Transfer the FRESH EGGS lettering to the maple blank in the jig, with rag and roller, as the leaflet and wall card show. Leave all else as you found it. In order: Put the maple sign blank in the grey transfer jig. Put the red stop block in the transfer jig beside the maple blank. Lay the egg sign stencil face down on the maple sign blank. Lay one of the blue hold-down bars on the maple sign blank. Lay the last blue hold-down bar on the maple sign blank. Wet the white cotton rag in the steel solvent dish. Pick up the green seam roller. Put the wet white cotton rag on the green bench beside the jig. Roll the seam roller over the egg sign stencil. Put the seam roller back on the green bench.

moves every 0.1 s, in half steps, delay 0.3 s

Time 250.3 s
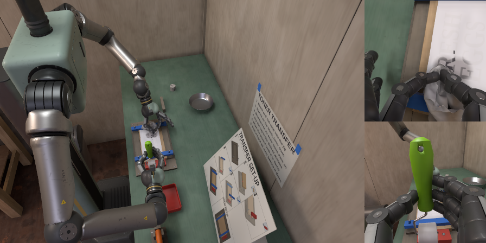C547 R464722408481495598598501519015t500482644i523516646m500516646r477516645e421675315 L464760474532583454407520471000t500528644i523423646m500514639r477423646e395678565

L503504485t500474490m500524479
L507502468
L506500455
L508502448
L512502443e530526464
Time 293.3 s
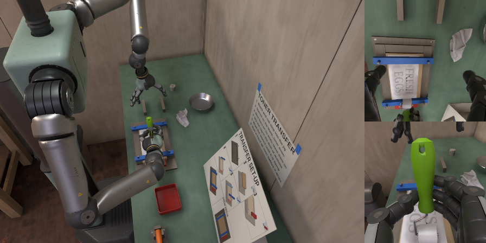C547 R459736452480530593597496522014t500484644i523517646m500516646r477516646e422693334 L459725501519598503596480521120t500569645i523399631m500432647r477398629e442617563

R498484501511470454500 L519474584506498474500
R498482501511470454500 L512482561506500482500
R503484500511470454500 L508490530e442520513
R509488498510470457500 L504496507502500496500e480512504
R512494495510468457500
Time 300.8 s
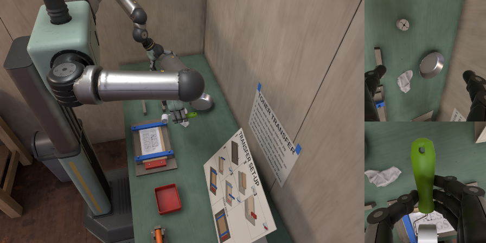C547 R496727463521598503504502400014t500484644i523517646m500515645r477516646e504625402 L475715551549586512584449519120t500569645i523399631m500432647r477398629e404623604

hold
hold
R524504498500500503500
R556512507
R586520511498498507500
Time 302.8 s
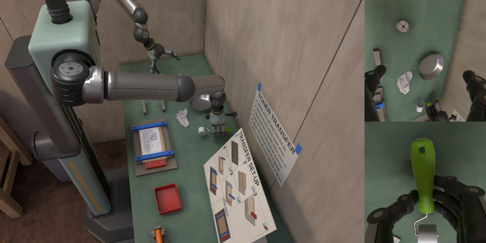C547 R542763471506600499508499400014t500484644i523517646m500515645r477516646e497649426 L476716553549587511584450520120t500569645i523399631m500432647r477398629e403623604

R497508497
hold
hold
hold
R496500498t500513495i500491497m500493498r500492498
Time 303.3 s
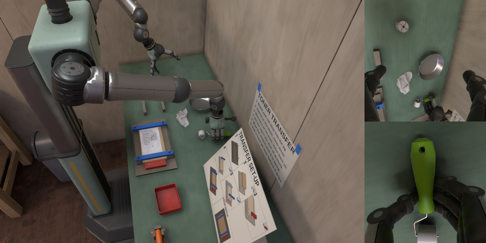C547 R542769471505600499507498400013t500484644i523517646m500515645r477515645e494654430 L476716553549587511584450520120t500569645i523399631m500432647r477398629e403623604

R496498498t500499500i500499500m500499500r500499500 L499498498
R497498497i500501500m500501500r500501500
hold
Rt500500499i500501500m500501500r500501500
Ri500501500m500501500r500501500
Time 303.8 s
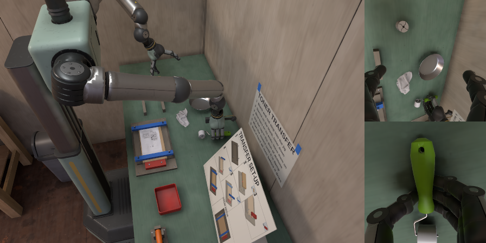C547 R542769472505600499507498400015t500482644i523517646m500515646r477516645e494654430 L476716553549587511584450520120t500569645i523399631m500432647r477398629e403623604

Rt500496500i500505500m500505500r500505500
Rt500490501i500508500m500509501r500512501
Rt500488501r500514501
Rt500488501m500506500r500513501
Rt500491500i500502500m500503500r500510501
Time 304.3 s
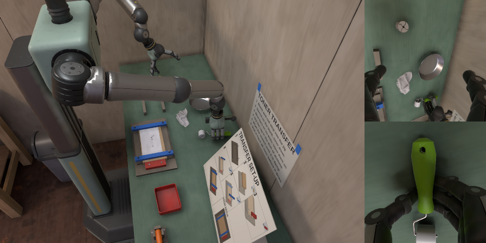C547 R542769471506600499507498400022t500479644i523521646m500519646r477519645e494654430 L476716553549587511584450520120t500569645i523399631m500432647r477398629e403623604

R497498497t500494500m500502500
R497494497t500499500r500503501
R497474497r500501501
R497452497t500509499i500496500m500496500r500495500
R492432494500500497500t500517496i500491498m500491498r500490498
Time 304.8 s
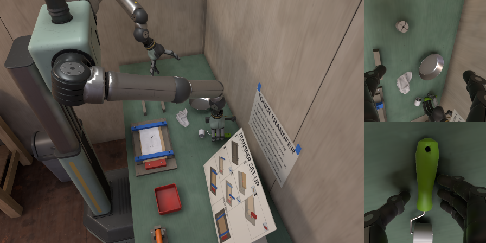C547 R542769472505600499507498400042t500467645i523527646m500527646r477532646e494654430 L476716553549587511584450520120t500569645i523399631m500432647r477398629e403623604

R482426492502498493500t500501500i500501500m500501500r500498500
R469426485504498489500t500499501i500503500m500503500r500500501
R452428478506500482500t500494502i500506501m500506501r500501501
R440426475507500478500t500497501r500499500
R430422473508498475500
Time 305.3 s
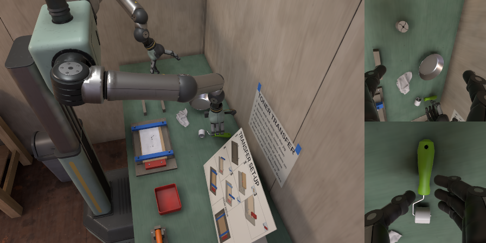C547 R540754470509600500508499400031t500475643i523523646m500523646r477528646e502640415 L476716553549587511584450520120t500569645i523399631m500432647r477398629e403623604

R422418470508498472500
R417416468508500469500
R423422471508500472500
R438438477505498478500
R459460483503500485500
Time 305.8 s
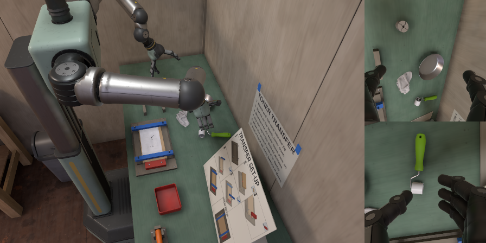C547 R524736464530595506509504400038t500471645i523527646m500528646r477528646e504629396 L476716553549587511584450520120t500569645i523399631m500432647r477398629e403623604

R479482491
hold
hold
hold
hold
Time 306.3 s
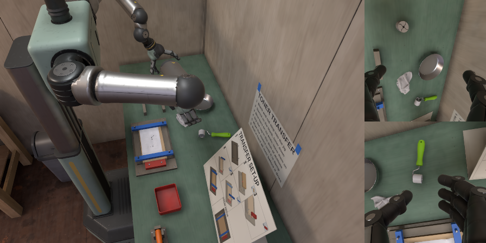C547 R511721459546588511510507401039t500471645i523528646m500528646r477528646e504623393 L476716553549587511584450520120t500569645i523399631m500432647r477398629e403623604

hold
hold
hold
hold
hold
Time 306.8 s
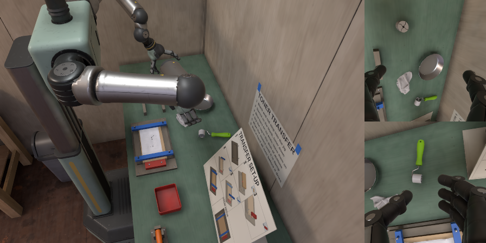C547 R511722459546588510510507401039t500471645i523528646m500528646r477528646e504623393 L476716553549587511584450520120t500569645i523399631m500432647r477398629e403623604

hold
hold
hold
hold
hold
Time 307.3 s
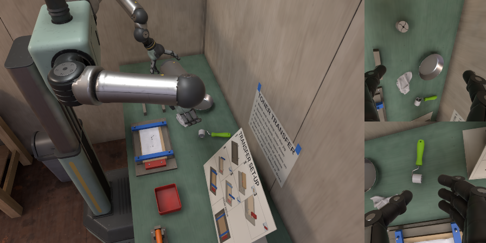C547 R511722459546588510510507401039t500471645i523528646m500528646r477528646e504623393 L476716553549587511584450520120t500569645i523399631m500432647r477398629e403623604

hold
hold
hold
hold
hold
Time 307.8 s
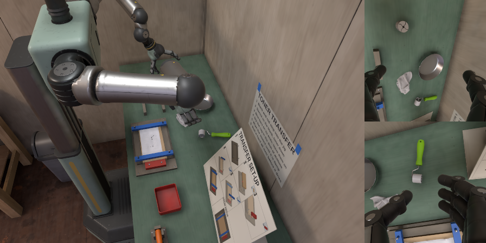C547 R511722459546588510510507401039t500471645i523528646m500528646r477528646e504623393 L476716553549587511584450520120t500569645i523399631m500432647r477398629e403623604

done
